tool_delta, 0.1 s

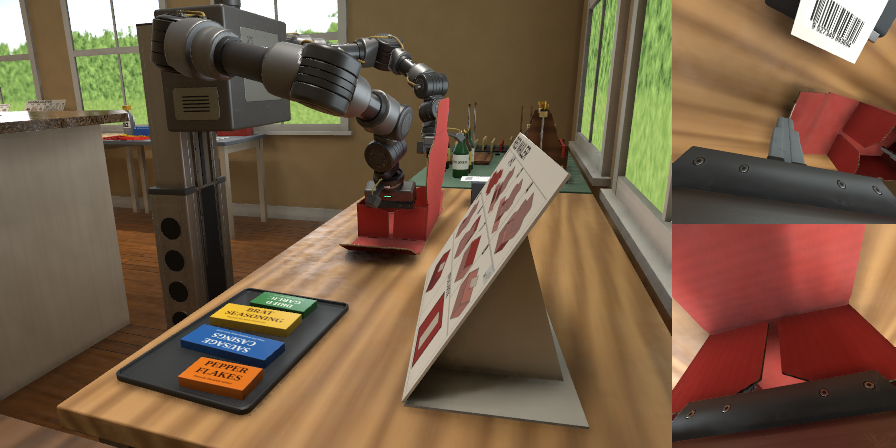R 131 328 1151, 13 93 34, -95 2 32, 60. L 281 277 1513, -9 96 -26, -21 -28 -94, 0. Base. Camera 1146, -1 26 96, 100 3 0

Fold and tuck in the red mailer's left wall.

R503500510499498500501 L504488514498500511501 B500500500
